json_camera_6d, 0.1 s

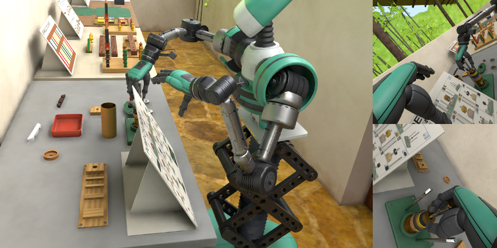R -181 -107 1387, -7 89 46, -64 32 -70, 19, tips 15 27 126, 23 61 125, 6 61 125, -10 40 66, -21 39 60. L -43 -82 1061, -46 48 75, 49 84 -23, 96, tips 15 12 123, 21 -106 124, 4 -106 125, -13 -107 122, -28 -104 102. Base. Camera 1536, 7 -89 -46
{"right": {"position": [-0.181, -0.107, 1.387], "rotation": [0.768, 0.339, -0.543, -0.637, 0.317, -0.703], "gripper": 0.019, "thumb": [0.015, 0.027, 0.126], "index": [0.023, 0.061, 0.125], "middle": [0.006, 0.061, 0.125], "ring": [-0.010, 0.040, 0.066], "little": [-0.021, 0.039, 0.060]}, "left": {"position": [-0.043, -0.082, 1.061], "rotation": [0.741, -0.264, 0.617, 0.492, 0.839, -0.232], "gripper": 0.096, "thumb": [0.015, 0.012, 0.123], "index": [0.021, -0.106, 0.124], "middle": [0.004, -0.106, 0.125], "ring": [-0.013, -0.107, 0.122], "little": [-0.028, -0.104, 0.102]}, "base": [0.000, 0.000, 0.000]}

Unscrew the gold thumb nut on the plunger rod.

{"right": {"position": [-0.180, -0.102, 1.389], "rotation": [0.964, 0.169, -0.207, -0.261, 0.428, -0.866], "gripper": 0.017, "thumb": [0.014, 0.032, 0.124], "index": [0.024, 0.063, 0.126], "middle": [0.006, 0.063, 0.126], "ring": [-0.010, 0.040, 0.066], "little": [-0.021, 0.039, 0.060]}, "left": {"position": [-0.044, -0.082, 1.061], "rotation": [0.741, -0.264, 0.617, 0.493, 0.839, -0.232], "gripper": 0.096, "thumb": [0.015, 0.012, 0.123], "index": [0.021, -0.106, 0.124], "middle": [0.004, -0.106, 0.125], "ring": [-0.013, -0.107, 0.122], "little": [-0.028, -0.104, 0.102]}, "base": [0.000, 0.000, 0.000]}
